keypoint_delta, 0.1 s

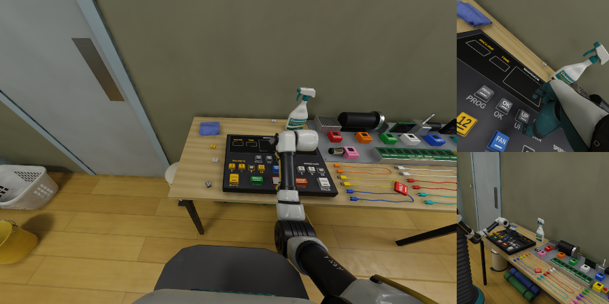R 252 562 497, 1 100 4, 4 -4 100, 41, tips 16 8 125, 16 85 126, 6 43 71, -10 40 61, -22 39 55. Base. Camera 649, 0 75 67, 100 0 0

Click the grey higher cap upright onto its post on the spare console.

R502499508500501500500498509t499500500i499500500m500500503r500500502l501500503 B500500500
